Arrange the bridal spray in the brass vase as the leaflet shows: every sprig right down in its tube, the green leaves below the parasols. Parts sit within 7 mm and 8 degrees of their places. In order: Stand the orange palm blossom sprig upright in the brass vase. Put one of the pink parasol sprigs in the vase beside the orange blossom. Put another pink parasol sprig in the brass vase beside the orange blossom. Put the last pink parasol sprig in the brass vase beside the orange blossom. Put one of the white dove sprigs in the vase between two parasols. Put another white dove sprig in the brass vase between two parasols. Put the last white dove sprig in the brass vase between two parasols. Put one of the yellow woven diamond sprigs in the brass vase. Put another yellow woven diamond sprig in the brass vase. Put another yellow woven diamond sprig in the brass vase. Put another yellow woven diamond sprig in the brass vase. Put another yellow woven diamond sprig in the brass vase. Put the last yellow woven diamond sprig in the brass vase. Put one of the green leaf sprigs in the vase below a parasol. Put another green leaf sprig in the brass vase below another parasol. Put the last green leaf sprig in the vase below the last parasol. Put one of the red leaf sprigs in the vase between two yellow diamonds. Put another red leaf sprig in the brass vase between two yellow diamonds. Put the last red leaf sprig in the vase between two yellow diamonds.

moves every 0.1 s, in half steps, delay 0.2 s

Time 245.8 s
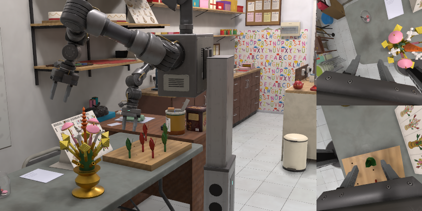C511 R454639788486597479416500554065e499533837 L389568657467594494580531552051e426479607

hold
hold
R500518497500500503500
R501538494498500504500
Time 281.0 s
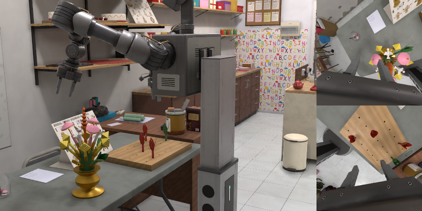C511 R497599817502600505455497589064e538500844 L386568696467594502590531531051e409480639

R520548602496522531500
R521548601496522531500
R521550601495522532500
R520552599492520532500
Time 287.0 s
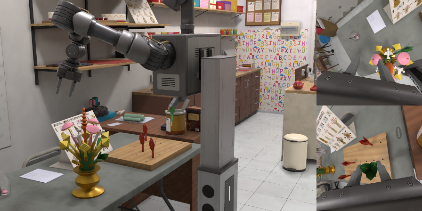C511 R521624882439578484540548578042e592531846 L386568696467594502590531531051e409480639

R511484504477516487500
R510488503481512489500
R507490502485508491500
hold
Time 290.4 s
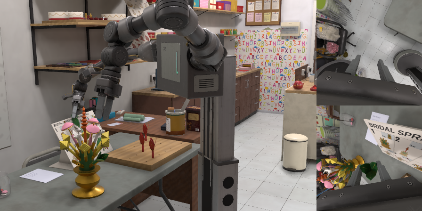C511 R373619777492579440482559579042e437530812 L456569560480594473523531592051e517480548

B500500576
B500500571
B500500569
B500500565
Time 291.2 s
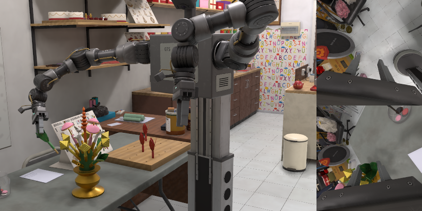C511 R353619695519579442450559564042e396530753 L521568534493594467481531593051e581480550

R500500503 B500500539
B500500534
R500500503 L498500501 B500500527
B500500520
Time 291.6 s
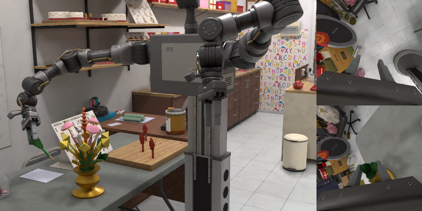C511 R354619668527579445441559556042e389530732 L543568532498594467468531590051e600480557

R500500503 B500500514
R498500504 L497500500 B500500508
hold
L498498501
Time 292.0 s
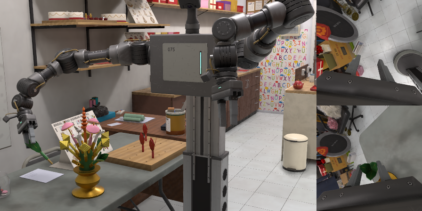C511 R356619656530579447438558552042e386530722 L554568533500594467462531587051e609480561

hold
hold
hold
R496500508503502495500
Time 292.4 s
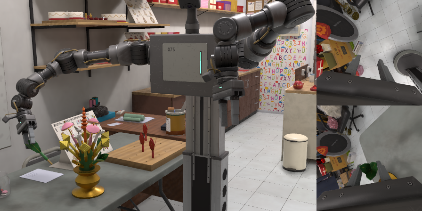C511 R356619655530579447438559552042e386530721 L554568533501594467462531587051e610480561

R492500519510506490500
R489502532517508486500
R488504543524510486500
R489504550529510485500
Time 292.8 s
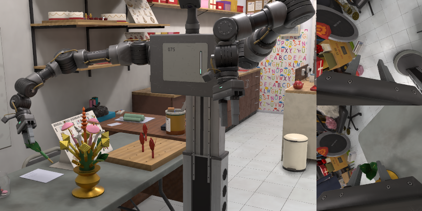C511 R355619658533580450442559556042e386530719 L554568533500594467462531587051e609480561

R494506553533508487500
R501508556534508488500
R508514555531508491500
R525524547525506493500
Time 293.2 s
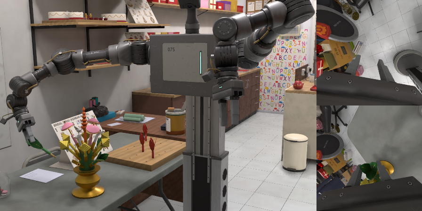C511 R353621669538585465452551571042e385530710 L554568533500594467462531587051e609480561

R541532536518504493500
R546532522
R538528513
R531522506
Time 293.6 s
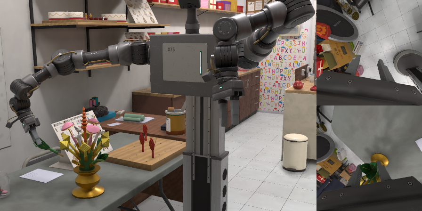C511 R359626677542588477458541581042e385531709 L554568533500594467462531587051e609480561

R522514503
R513506500
hold
hold
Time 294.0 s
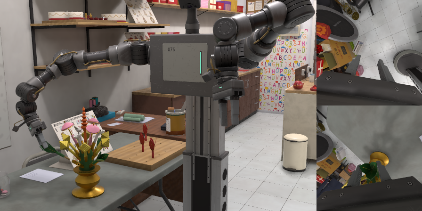C511 R365630679542588477458541581042e386532716 L554568533500594467462531587051e609480561

hold
R501500504
R501502507
R500504510
R502504512500502500500
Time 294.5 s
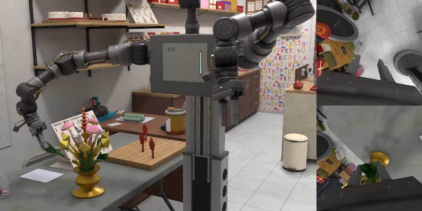C511 R365630679542588477458541581042e386532717 L554568533500594467462531587051e609480561

R500504510
hold
R503500500
R506502501
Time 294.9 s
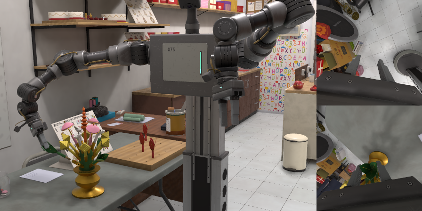C511 R365631681542588476459541581042e386532719 L554568533500594467462531587051e609480561

R508504501
R508506501
R508506501
R510506503
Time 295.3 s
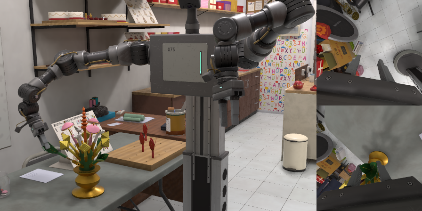C511 R367632681542588476459541581042e386532720 L554568533500594467462531587051e609480561

R510506503
R508506504
R508506501
R508506501
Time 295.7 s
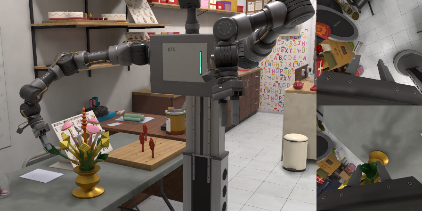C511 R368633682542588476459541581042e386532721 L554568533500594467462531587051e609480561

R508504501
R510506503
R510506503
R510506503
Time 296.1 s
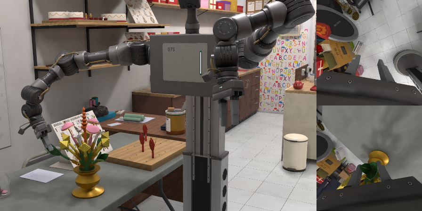C511 R370635682542588476459541581042e387533722 L554568533500594467462531587051e609480561

R507504502
R508506501
R510506503
R510506503
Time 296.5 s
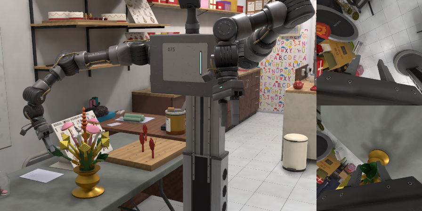C511 R372636682542588476459542581042e387533724 L554568533500594467462531587051e609480561

R507504502
R506504501
hold
hold
R500500500
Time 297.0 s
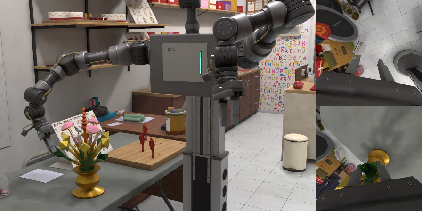C511 R373637682542588476459542581042e387533725 L554568533500594467462531587051e609480561

hold
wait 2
R501498502500500500515
hold
R500500500
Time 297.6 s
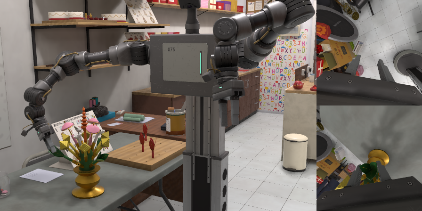C511 R373637682542588476459542581042e387533725 L554568533500594467462531587051e609480561

hold
R500498500
R492494499
R481486495
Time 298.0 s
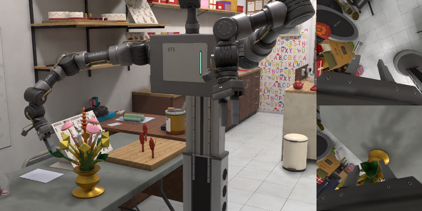C511 R373637682542588476459542581057e387533725 L554568533500594467462531587051e609480561

R465474492
R451464490
R439458487501500504500
R435456480502502512503
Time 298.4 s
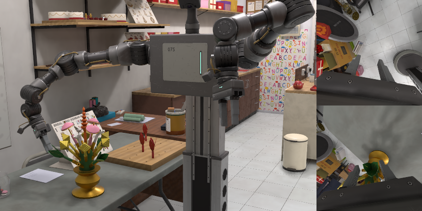C511 R368633681542588476459542581057e387533722 L554568533500594467462531587051e609480561

R446466474505506522500
R461474470506508531506
R474480467505508535500
R481484469505508535500
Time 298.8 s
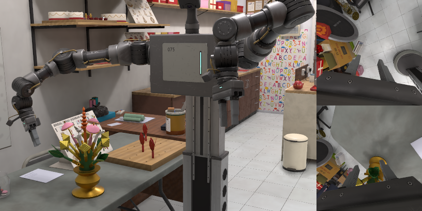C511 R355625677531592477457535583063e385530715 L554568532501594467462531587051e609480561

R486488470503508533500
R489488470502506529500
R493490478500506523500
R495492484499504518500
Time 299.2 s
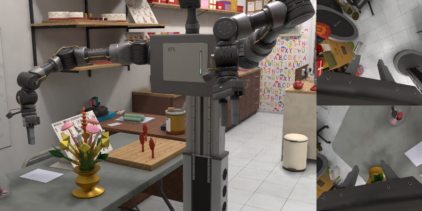C511 R352622671507598479455521587063e386526723 L554568533500594467462531587051e609480561

R499496493
hold
hold
R500500500
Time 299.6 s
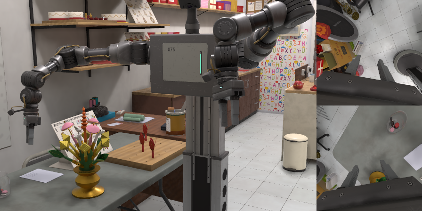C511 R351620668496598480455516588063e387525726 L554568533500594467462531587051e609480561

hold
B500500498
B500500493
B500500486
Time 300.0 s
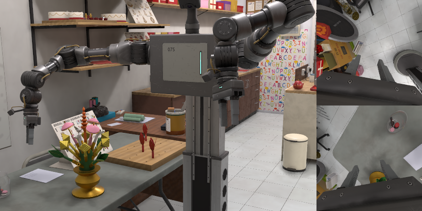C511 R351620668496598479455517588063e387525726 L554568533500594467462531587051e609480561

B500500478
R498500504500502500500 B500500471
L496500501 B500500464
B500500457
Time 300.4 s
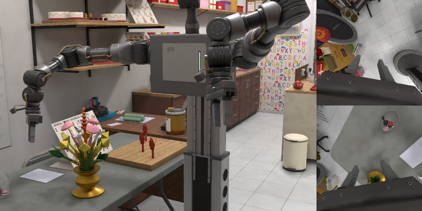C511 R350620677495598480459516590063e388525732 L546568532499594467466531589051e604480558

B500500451
B500500446
R501500502 B500500440
L498498501 B500500436
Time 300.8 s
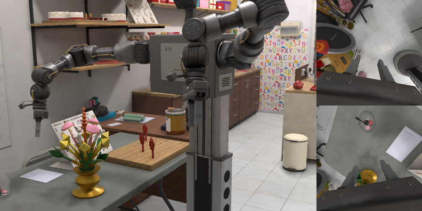C511 R350620705492598481473516595063e395525752 L524568534494594467479531593051e586480552

R500500503 B500500432
R500500503 B500500428
B500500424
B500500422
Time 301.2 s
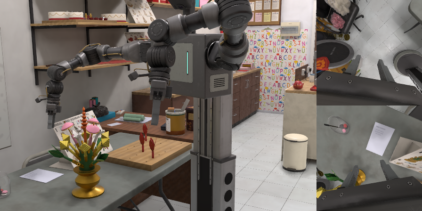C511 R356620744488598483493516598063e409525781 L492568541488594469498531595051e558480547

L501500502 B500500420
B500500418
B500500419
B500500419
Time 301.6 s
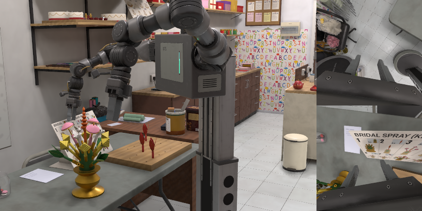C511 R375620789485598486517516597063e435525811 L457568559481594473521531593051e523480548

B500500419
B500500420
B500500421
B500500425
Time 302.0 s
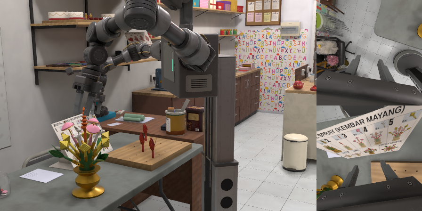C511 R404620828482598490540517590063e468525834 L427568585475594479544531585051e487480558

B500500427
B500500432
B500500438
B500500442
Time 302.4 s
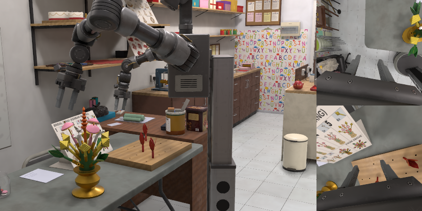C511 R439621857480598495560517578063e503525849 L405568615470594485562531572051e458480575

B500500447
L500500497 B500500453
R499500498 B500500460
L500500497 B500500467
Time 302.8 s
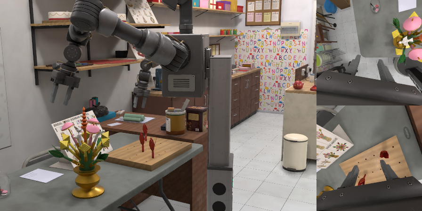C511 R469620872479598498572517567063e532525853 L394568640468594490573531561051e438480593

R498498497 B500500474
B500500481
L500500497 B500500488
R496500498 L501500494
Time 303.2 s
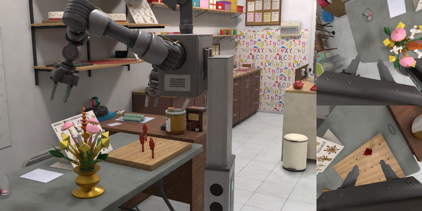C511 R486620879479598500579517560063e549525854 L390568655467594493579531553051e428480604

R497500500
hold
L500500500
hold
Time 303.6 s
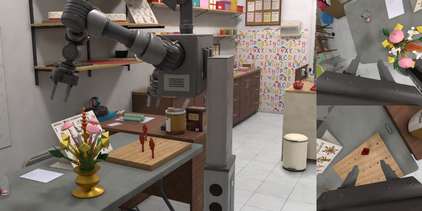C511 R489620880479598501579517559063e552525854 L390568656467594494580531552051e426480606

hold
R490506503508502501500
R477510503515504503500
R464518500522506505500
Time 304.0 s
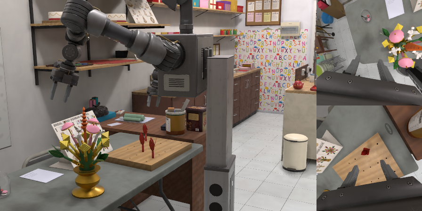C511 R488621880479598501579516558063e552525854 L390568656467594494579531552051e426480606

R460524501528508506500
R459526500532510508500
R462526497532510508500
R466528496530510509500
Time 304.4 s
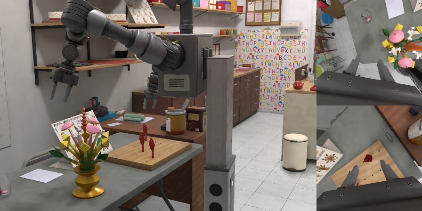C511 R481625880476595519582509557063e550527854 L390568656467594494579531552051e426480606

R470532498529510510500
R478536497526510510500
R485540497525508508500
R493540498518506506500
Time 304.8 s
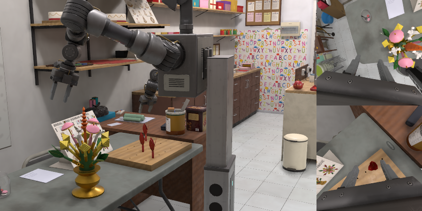C511 R474631880473587541586502552063e544532853 L390568656467594494579531552051e426480606

R497534500510504503500e477522493
R500522500504502502500e483512495
hold
hold
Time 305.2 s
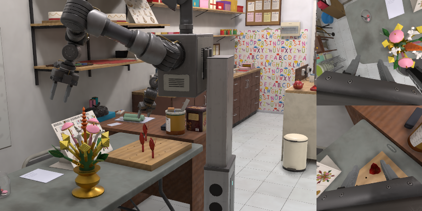C511 R472639879472581551588500548063e538537852 L390568656467594494579531552051e426480606

hold
hold
R505518503
R512538506501502502500
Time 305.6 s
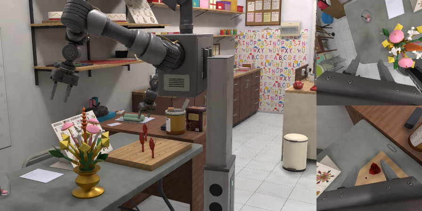C511 R472640879472581552588500548063e538538852 L390568656467594494579531552051e426480606

R515552506
R511558504
R507552502
R502540499e477524490
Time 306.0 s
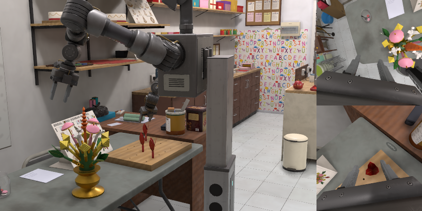C511 R475648881472581552588500547063e537542851 L390568656467594494579531552051e426480606

R500528500
R499520498
R503512500
hold
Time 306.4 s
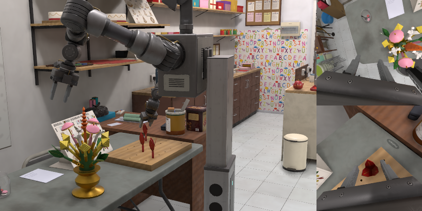C511 R475656881472580552588500547063e533547848 L389568656467594494579531552051e426480606

hold
R499500498500500500460
R499500498502500499460
R500500500502500499460
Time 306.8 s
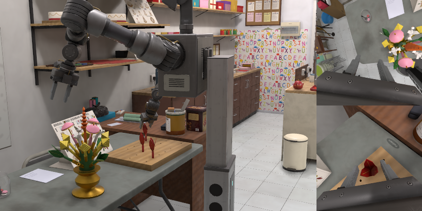C511 R475657881472580552588500547063e533548848 L390568656467594494579531552051e426480606

R500500500500500500460
R502500499500500500490
R502500499500500500490
R501500502500500500490
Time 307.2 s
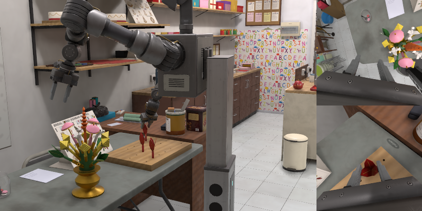C511 R475657881472580553588500547042e532548848 L389568656467594494579531552051e426480606

hold
R500500500
hold
hold
hold
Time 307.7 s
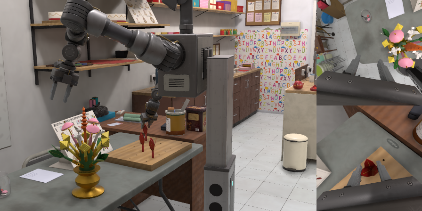C511 R475657881472580553588500547042e532548848 L390568656467594494579531552051e426480606

hold
R500484500
R500466500
R500446500
R499430498498500501500
R490420490491492505500e539448517
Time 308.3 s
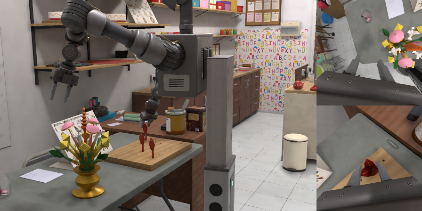C511 R475654881472580553588500547042e534546849 L389568656467594494579531552051e426480606

R481418482482484507500e546442517
R472434474477478510500
R465450469477476513500
R461462464476476514500
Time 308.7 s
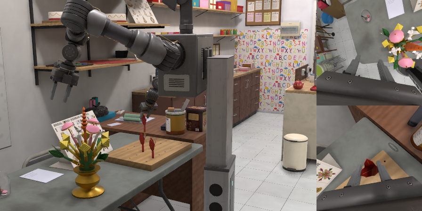C511 R473638879467582546585505552042e542536852 L390568656467594494579531552051e426480606

R460468463476476514500
R460470460477476513500
R460470460478476515500
R462472459478474515500
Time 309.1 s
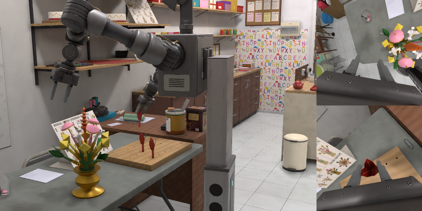C511 R465629872453585525574523563042e548532853 L390568656467594494579531552051e426480606

R464472457477474516500
R464472457478474515500
R465470456478476515500
R468470457478476515500
